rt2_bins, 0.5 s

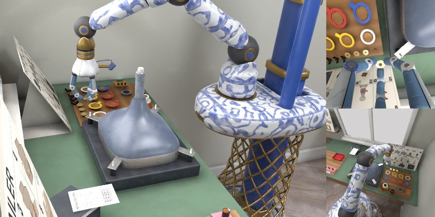R 609 -121 114, 0 0 -100, 64 77 0, 19, tips 0 -19 146, 15 8 146, -15 8 146. Base. Camera 868 1086 711, -38 -81 -46, -92 39 8

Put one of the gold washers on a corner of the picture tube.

0 128 172 124 128 128 128 248 128 128 128 128 128 128 128 128 128 128 128 128
